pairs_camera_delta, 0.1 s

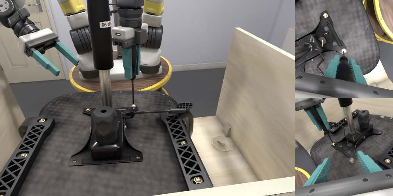R -269 -106 660, 74 67 0, -46 51 -73, 74. L -48 -81 637, -1 86 51, 56 -41 72, 27. Camera 645, -2 -83 -56

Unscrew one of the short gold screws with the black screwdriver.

R: position x=+0 y=+0 z=+0 | L: position x=+0 y=+0 z=+0 rotation rx=-0.5 ry=+21.9 rz=+13.1 grip=-27
